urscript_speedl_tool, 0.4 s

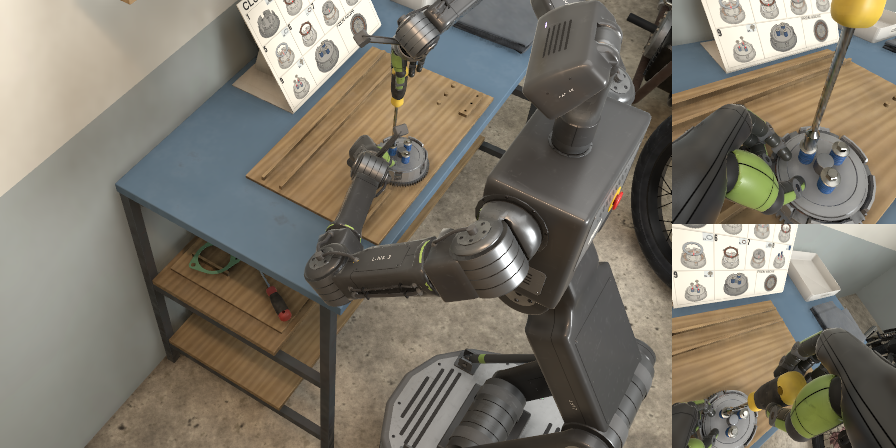R 145 1159 1329, -1 100 1, 2 -1 100, 26, tips 14 27 124, 22 68 125, 4 67 125, -13 63 121, -28 65 109. L 129 1377 1306, 52 76 40, 61 1 -80, 10, tips 19 -28 124, 17 -63 125, 7 -44 73, -10 -41 65, -21 -39 59. Base. Camera 1434, 1 78 63, 100 -1 0

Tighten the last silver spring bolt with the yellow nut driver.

speedl(in_tool([0.002, -0.001, 0.000, 0.00, 0.00, 0.47]), a=5) # right
rq_move(163) # right
set_thumb([-0.003, -0.043, 0.008]) # right
set_index([0.003, 0.035, 0.006]) # right
set_middle([-0.001, 0.025, 0.004]) # right
set_ring([0.000, 0.014, 0.000]) # right
set_little([0.000, 0.013, 0.000]) # right
speedl(in_tool([-0.002, 0.000, -0.002, 0.00, 0.00, 0.00]), a=5) # left
rq_move(221) # left
set_thumb([0.000, 0.000, 0.000]) # left
set_index([0.000, 0.000, 0.000]) # left
set_middle([0.000, 0.000, 0.000]) # left
set_ring([0.000, 0.000, 0.000]) # left
set_little([0.000, 0.000, 0.000]) # left
set_base([0.000, 0.000, 0.000])
